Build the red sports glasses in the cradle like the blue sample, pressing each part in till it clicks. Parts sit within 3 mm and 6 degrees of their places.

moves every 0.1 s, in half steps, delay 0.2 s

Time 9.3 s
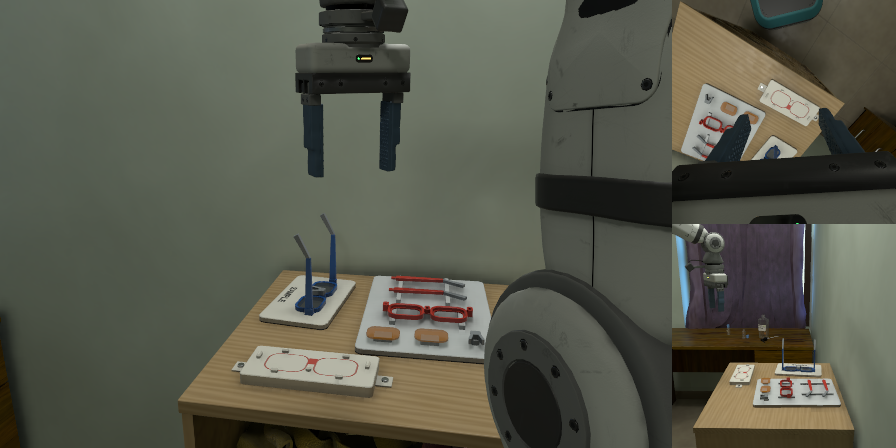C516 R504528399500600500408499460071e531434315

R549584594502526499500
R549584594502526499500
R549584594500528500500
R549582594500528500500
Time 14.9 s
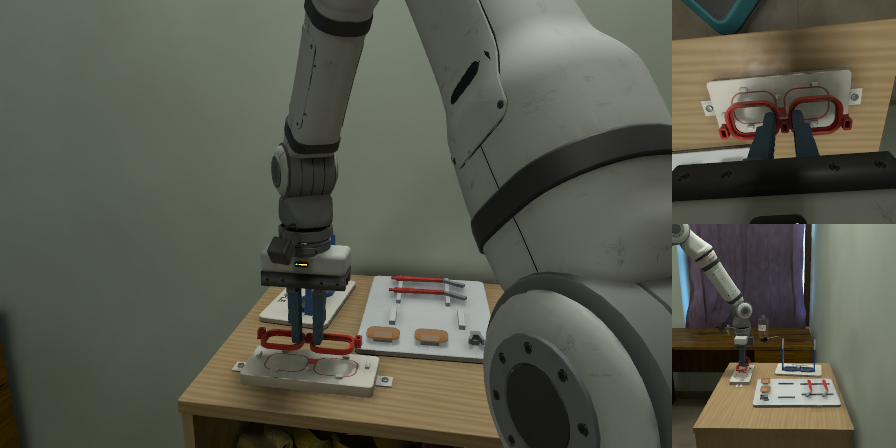C516 R488588419500600499402500519018e510457366

R507516496
R502522499502500501500
R501528498
R501528498
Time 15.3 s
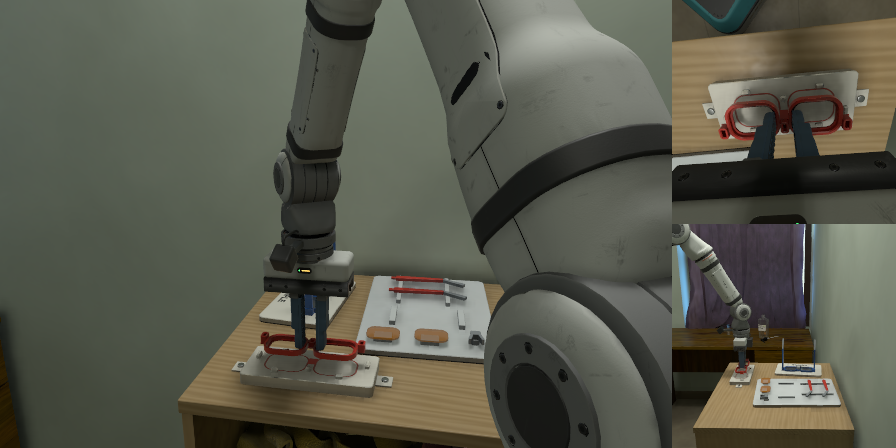C516 R489590418500600500402500519018e510458367

R500520500
R500512500500500500512
hold
hold
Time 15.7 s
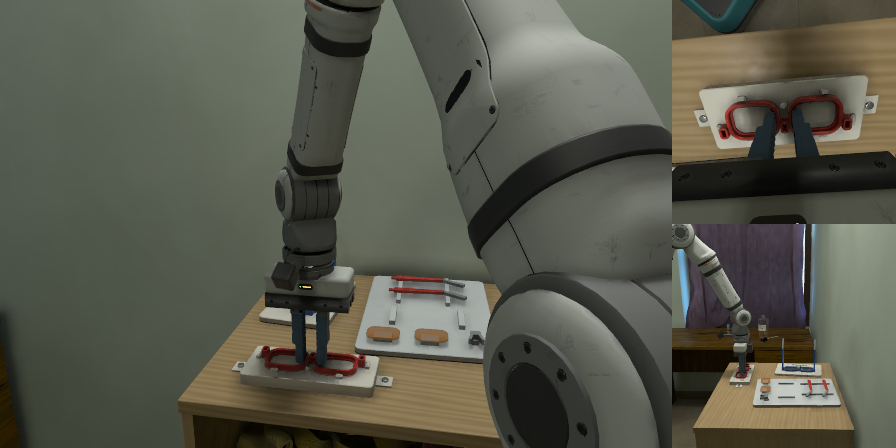C516 R489595418500600500402500519018e509461370

hold
hold
hold
R500490500
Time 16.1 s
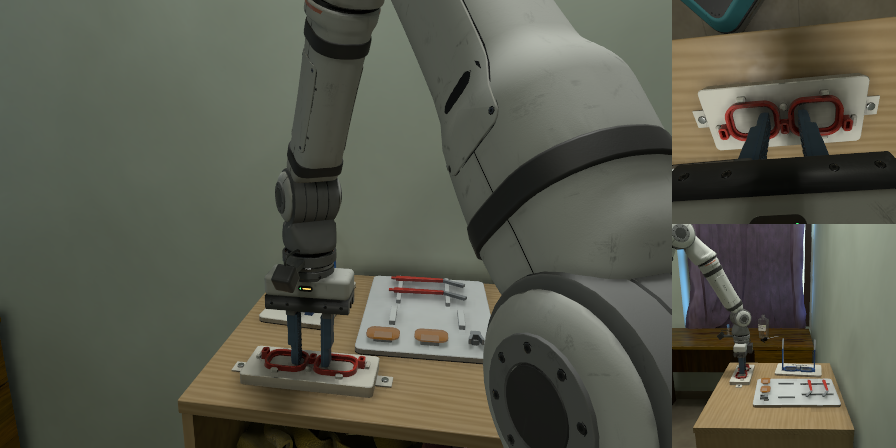C516 R489595418500600500402500519030e509461370

R500480500500498500516
R506466502500494500500
R515460507500486500500
R535466517500466500500
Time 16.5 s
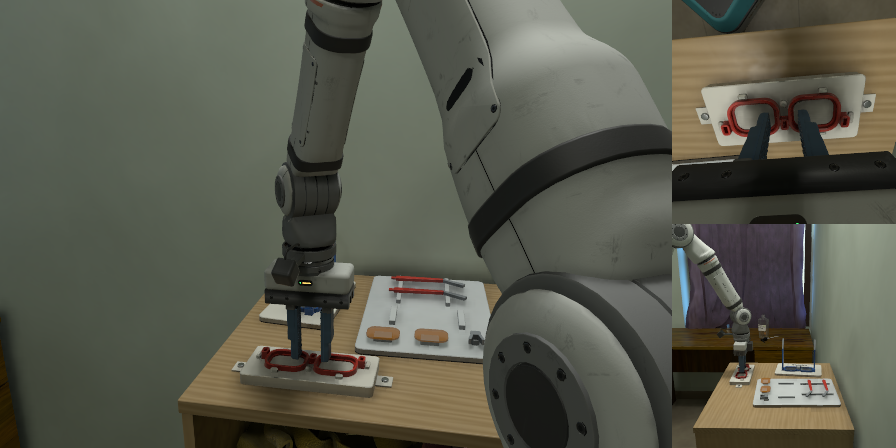C516 R489593418500600500402500518033e509460369

R553480524500444500500
R568490531500430500500
R574490533500422500500
R576490533500418500500
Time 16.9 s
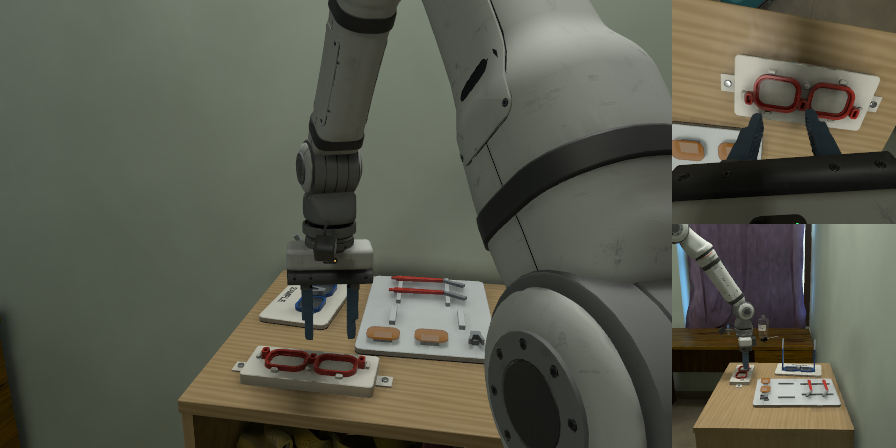C516 R497587422500600500401500489046e514457367

R577490536500418500500
R577492536500418500500
R577492536501418498500
R576490533501420498500
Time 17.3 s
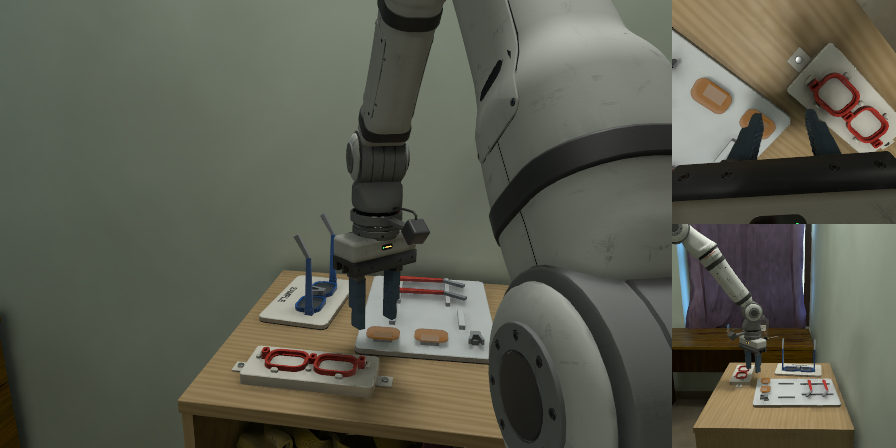C516 R513585429499600500423499437046e523457369

R572490532500424500500
R560494524500436500500
R542498519502454501500
R522506511502474499500
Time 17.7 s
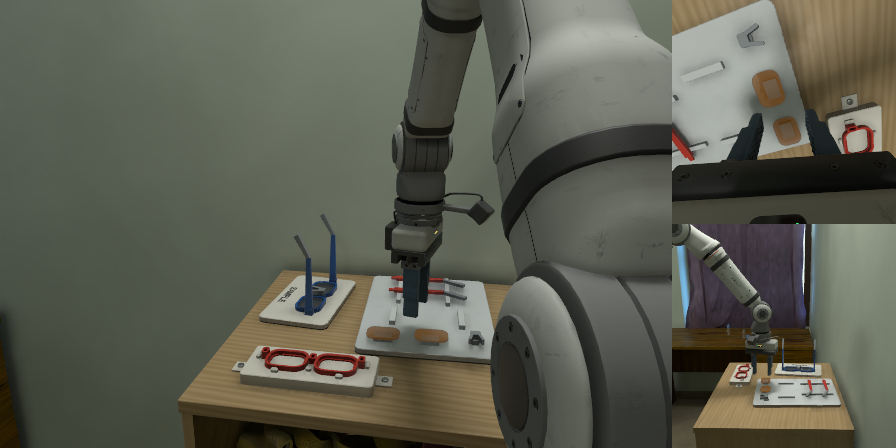C516 R528583436500600499468499405046e531458372

R507510504
R500510500
R501504498500500500500
R501500498
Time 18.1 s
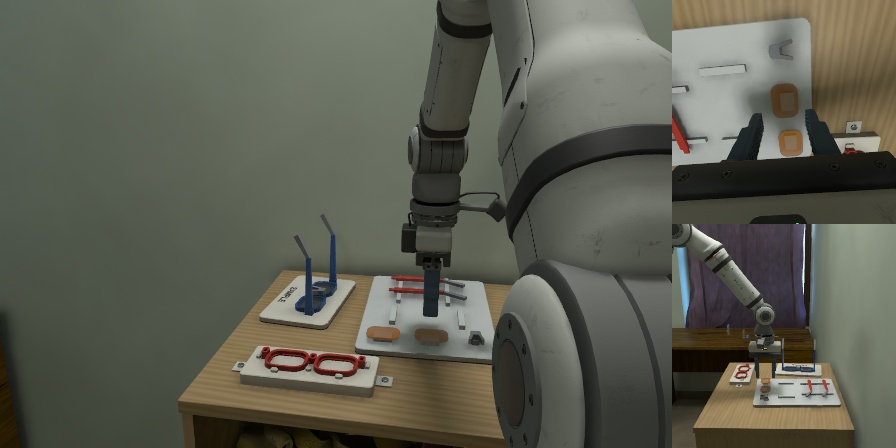C516 R532584438500600500484500401046e534460374

hold
R500500500
R502508499
R505518497
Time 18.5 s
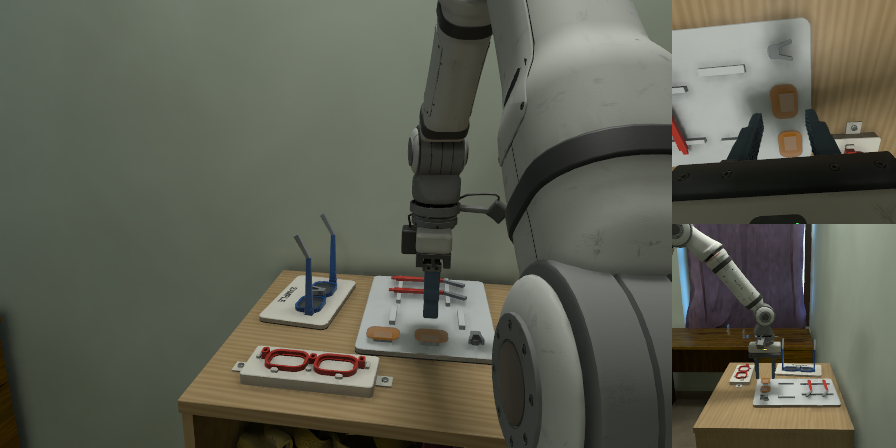C516 R532585438500600500484500401046e534460374

R505536497
R502550499500498500500
R500544500
R500528500
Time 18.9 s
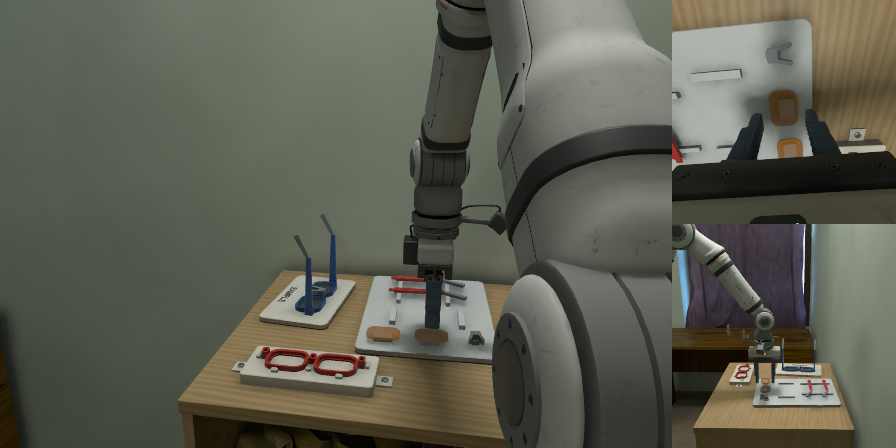C516 R533590438500600500484500401046e534462376

R500510500
hold
hold
R500500500500500500485
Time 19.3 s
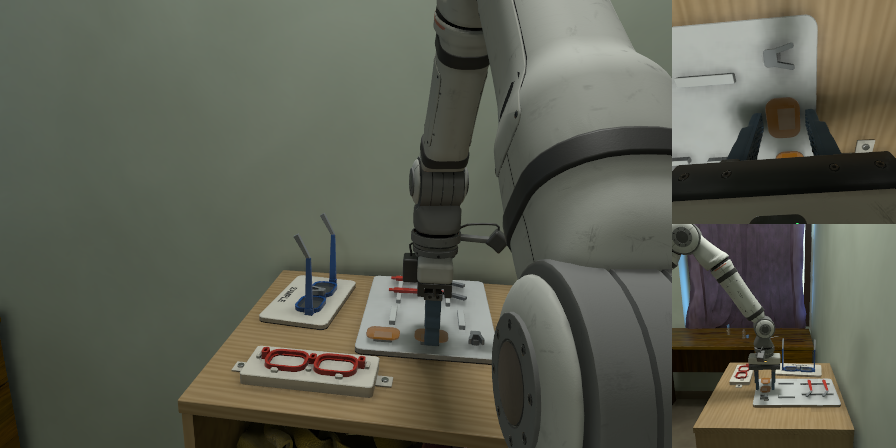C516 R533595438500600500485500401046e534465379

hold
hold
hold
hold
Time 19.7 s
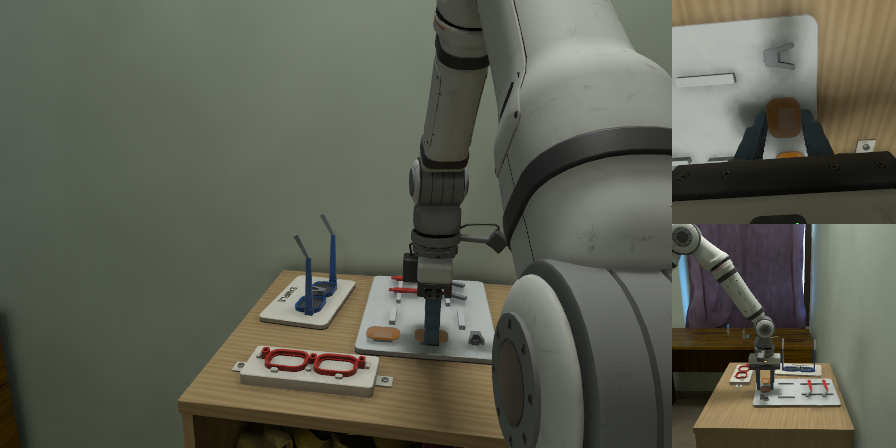C516 R533595438500600500485500401037e534465379

hold
hold
hold
R500488500
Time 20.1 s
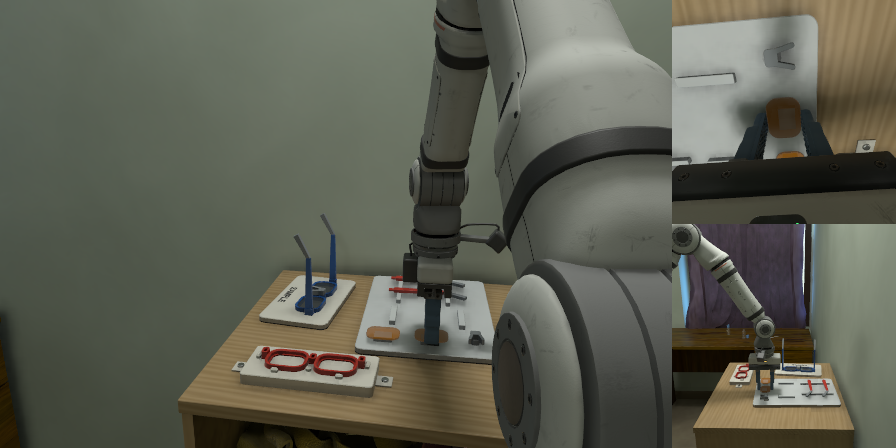C516 R533595438500600500485500401036e534465379

R497474497
R483464488
R463464478500502500500
R431476460
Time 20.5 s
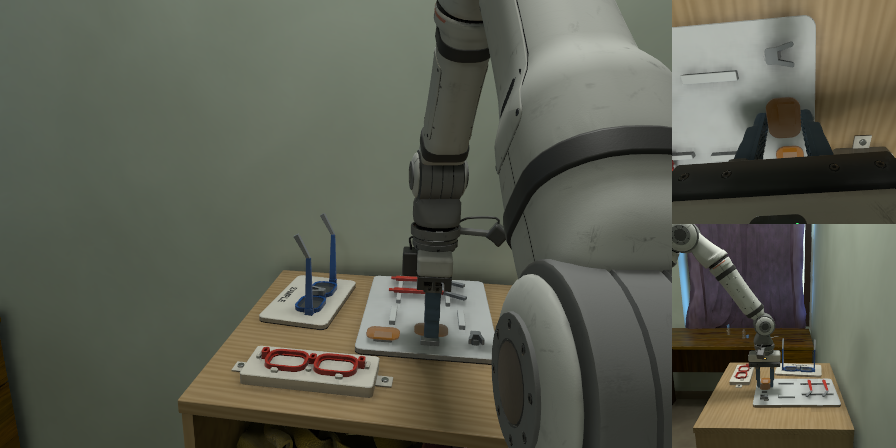C516 R533592438500600500485500401036e534464378

R402490443500502500500
R385498432500504500500
R385498432499504502500
R405500442
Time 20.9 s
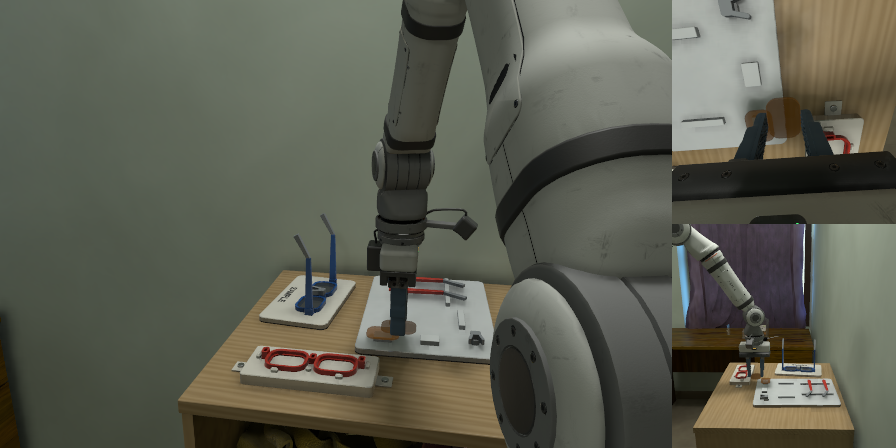C516 R517588428501600501483501401036e527458371

R427502457499502502500
R459508477
R484512491
R497510497
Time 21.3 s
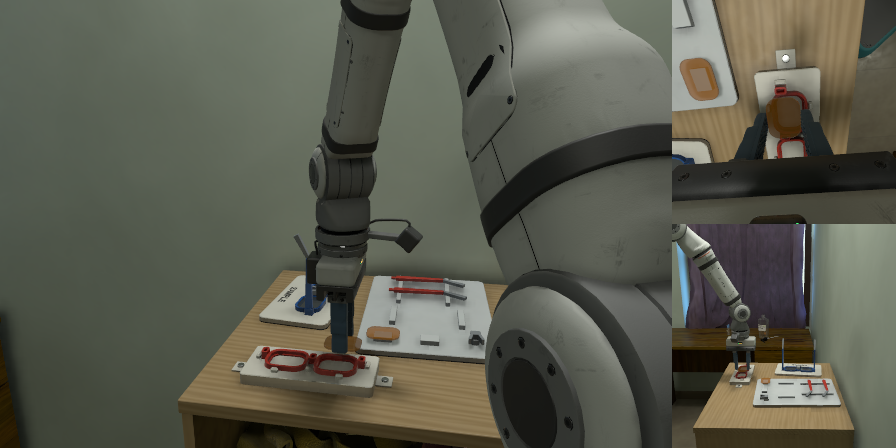C516 R499588417500600501481501402036e516455366

hold
hold
hold
R502504501
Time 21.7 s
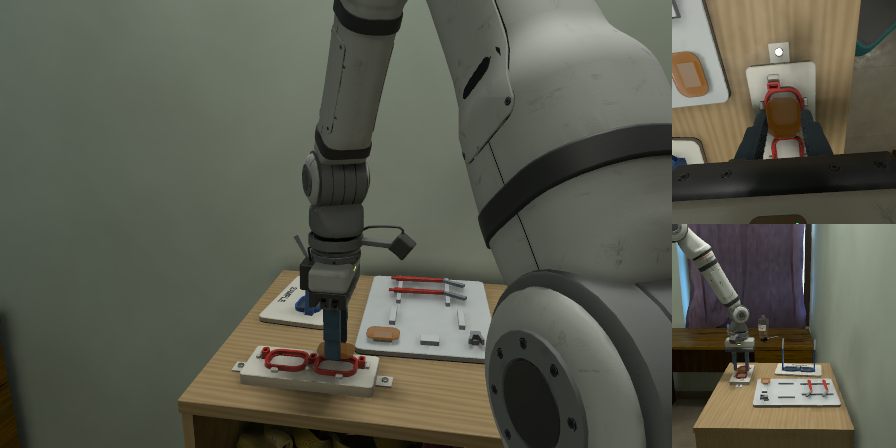C516 R498590417500600501481501402036e515456366

R502508501498500499500
R500516500
R500522500
R500518500
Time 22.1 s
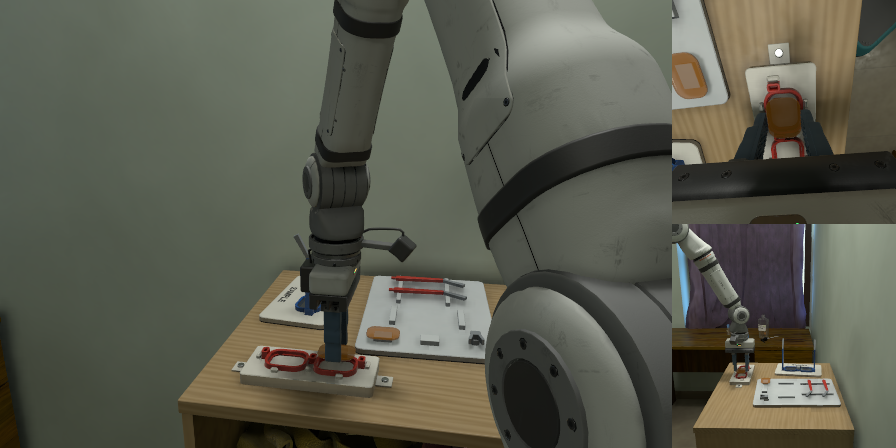C516 R498591417500600500481500402036e515456367

R500510500
R500504500
R500502500500500500510
R500500500500500500506
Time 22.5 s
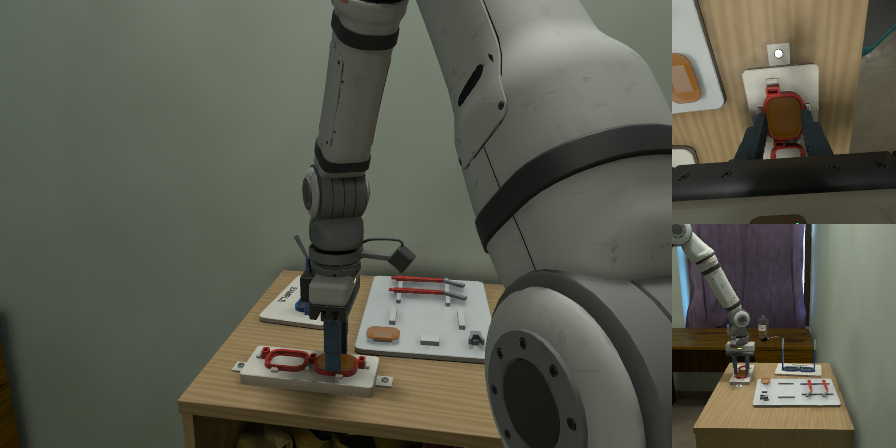C516 R498594417500600500481500402036e514458369

hold
hold
hold
hold
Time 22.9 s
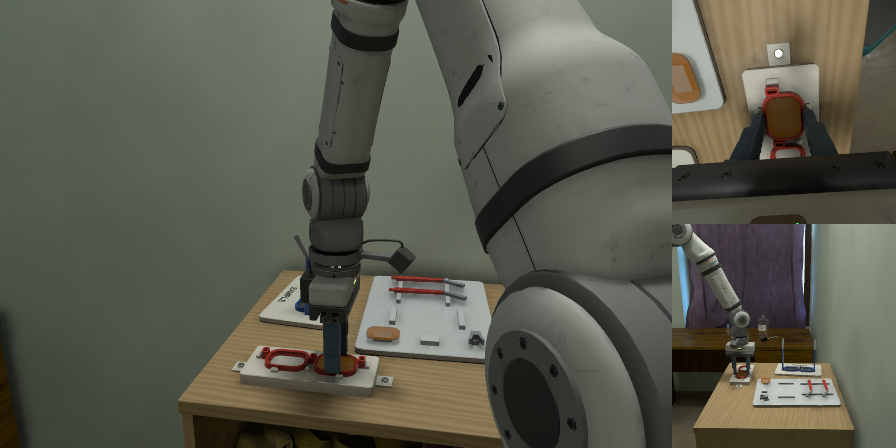C516 R498594417500600500481500402042e514459369

R501496498500500500495
R501492498500500500471
hold
hold
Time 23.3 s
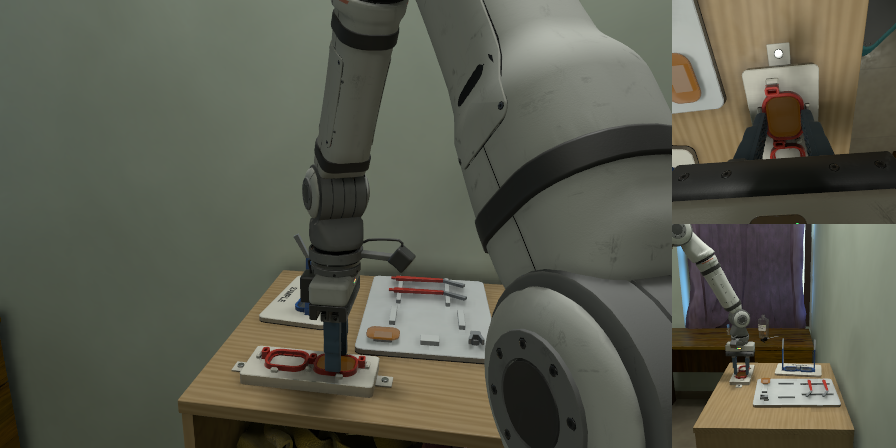C516 R498594417500600500481500402033e514458369

hold
hold
R500506500
R500512500
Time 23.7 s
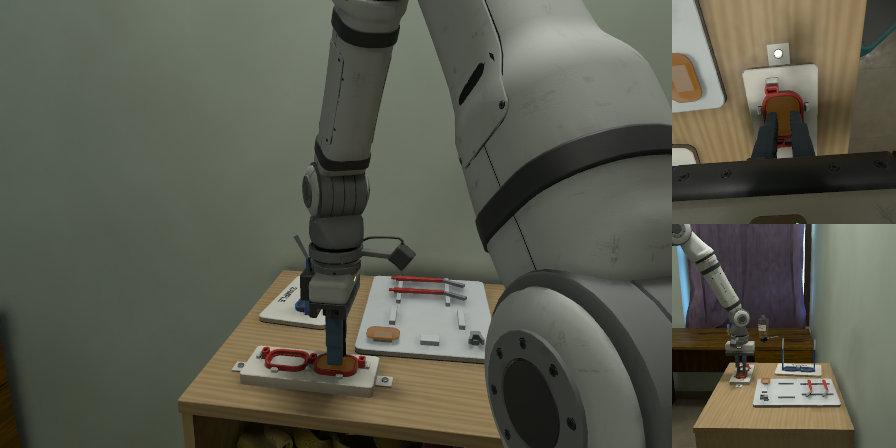C516 R498593417500600500481500402013e514458369

R500520500
R500522500
R500528500
R498532499
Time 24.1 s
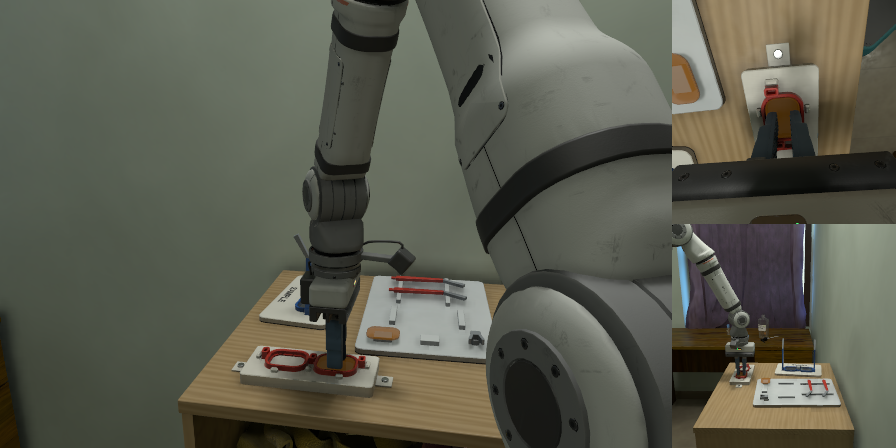C516 R498595417500600500481500402013e514459369

R498534499
R498530499
R498518499
R498504499
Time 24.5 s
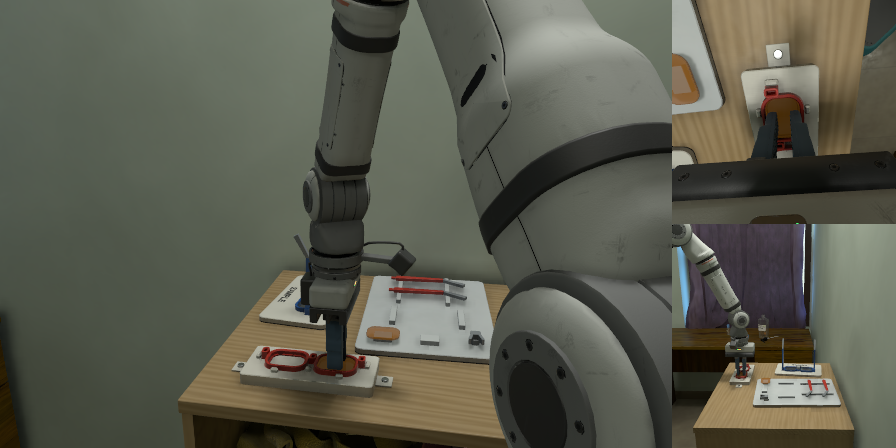C516 R498595417500600500481500402013e514459370

R500502500
R500502500
hold
hold
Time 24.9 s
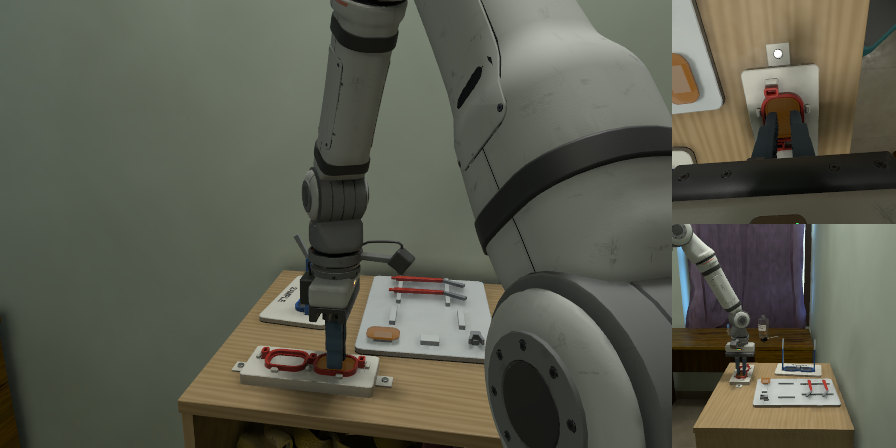C516 R498595417500600500481500402013e514459369

R500494500
R500484500500500500533
R505466506501500498500
R512456516
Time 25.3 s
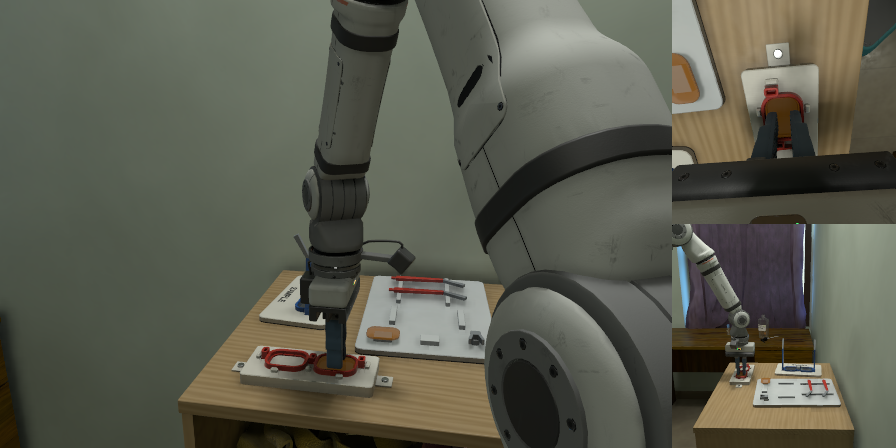C516 R498594417500600500481500402013e514459369

R530460540499500496500
R546470562498498493500
R560478579499498489500
R562482584501496490500
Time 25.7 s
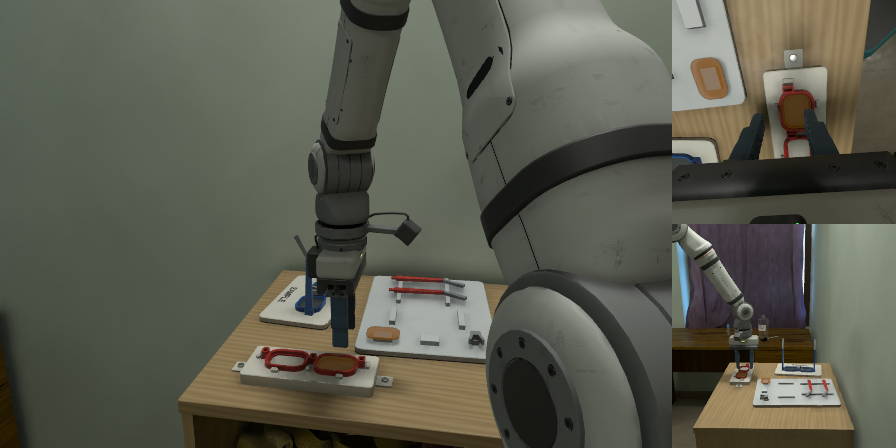C516 R502586422502600500481500402046e516456366

R552486570500498492500
R537494549500498494500
R519502527
R507510511
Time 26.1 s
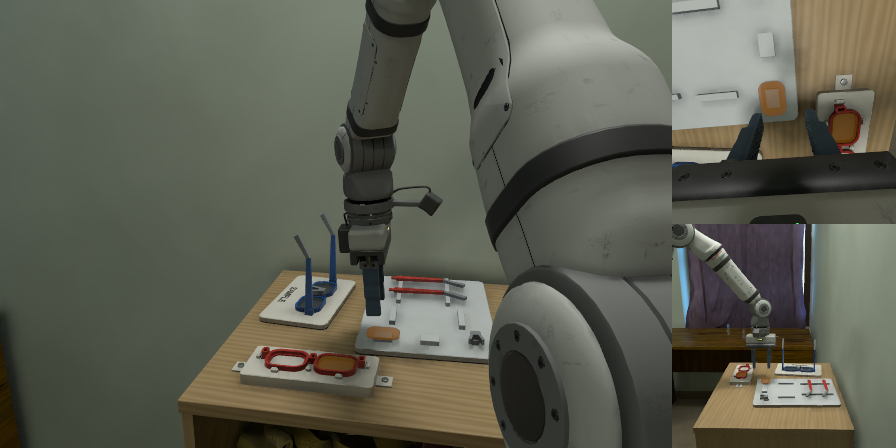C516 R513583438508600499483501401046e521460372

R501508502501500498500
hold
hold
hold
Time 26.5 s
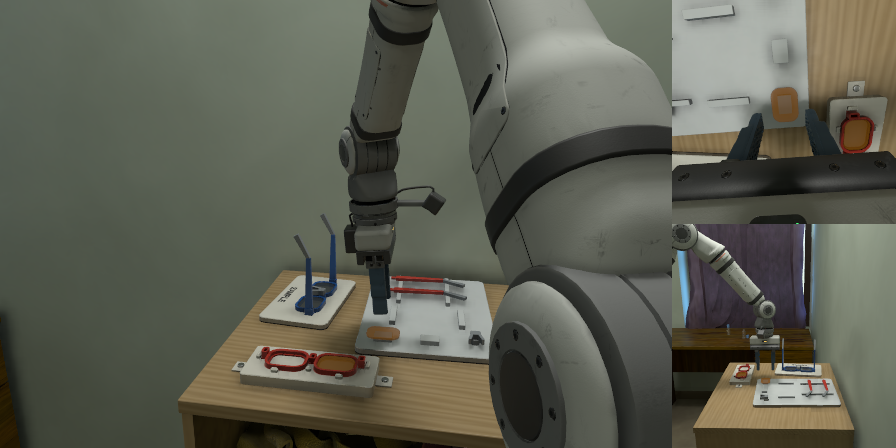C516 R515584440510599499484501401046e522462375

R502508499501500511500
R505520497502502520500
R505540497501502517500
R502552499
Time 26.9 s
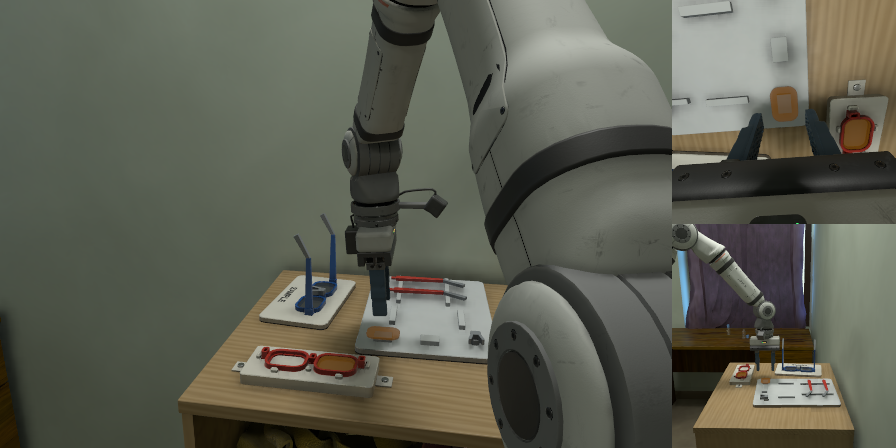C516 R515585440505600500484501401046e522462375

R498546499
R500530500
hold
R501504498
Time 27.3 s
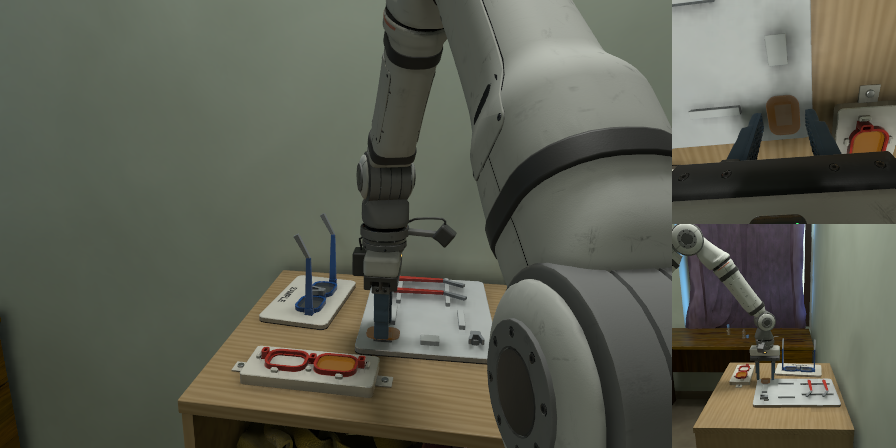C516 R515594440500600500483500401046e524466379

hold
R500500500500500500485
hold
hold
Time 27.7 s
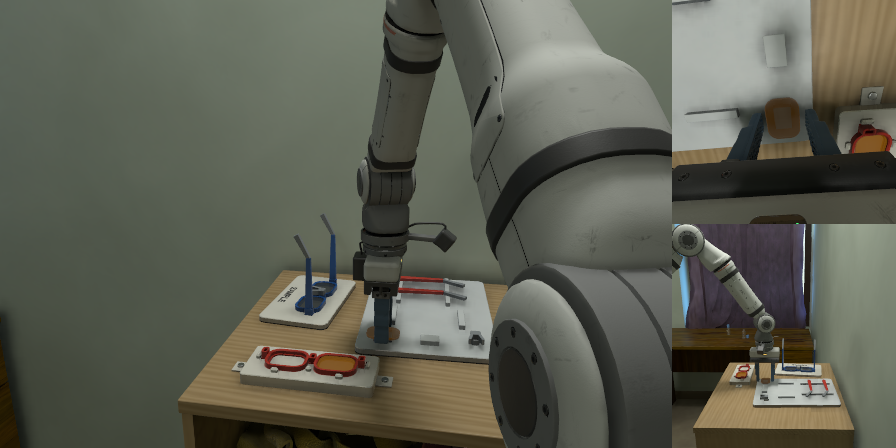C516 R515595440500600500483500401046e524467380

hold
hold
hold
hold
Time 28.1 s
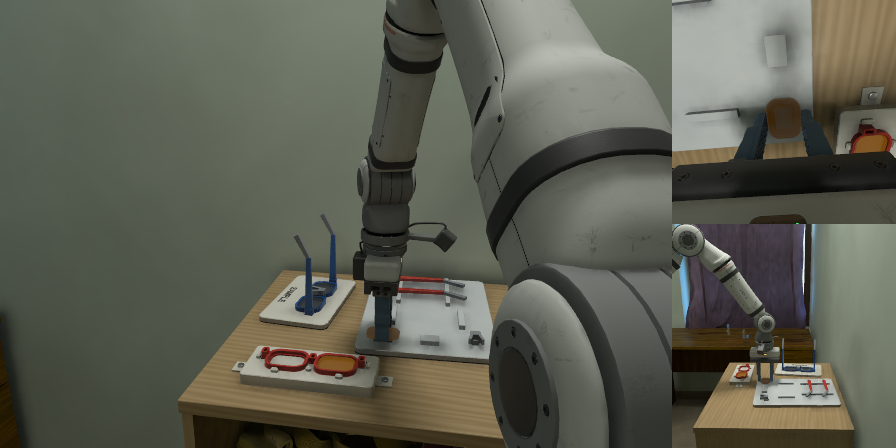C516 R515595440500600500483500401036e524467380

hold
R500488500
R497476497
R484466491
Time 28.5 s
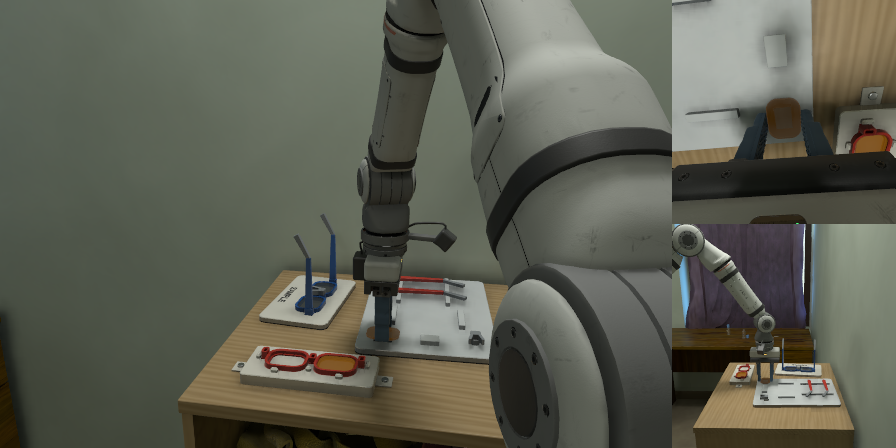C516 R515595440500600500483500401036e524467380

R465464479
R432474463
R406488446500502500500
R388496437
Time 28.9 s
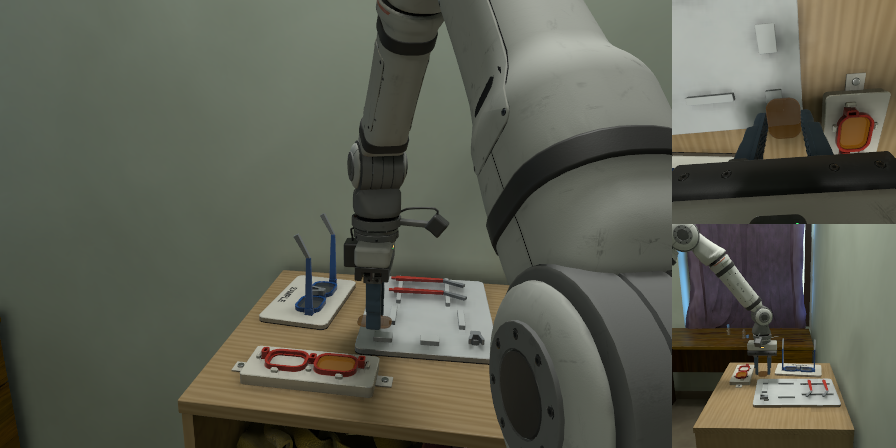C516 R510588437500600500483500401036e523463376

R388498437499502502500
R406500446
R431502460
R461506478
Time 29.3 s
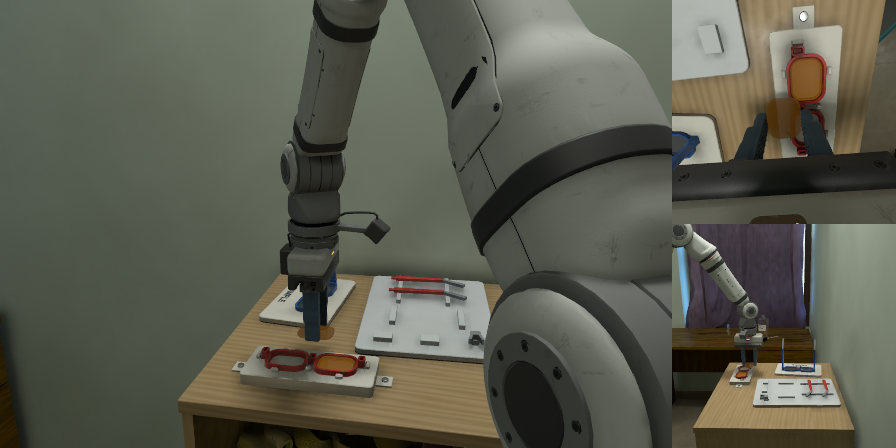C516 R488588424500600500482500402036e512459369

R484512491
hold
R500504500
hold
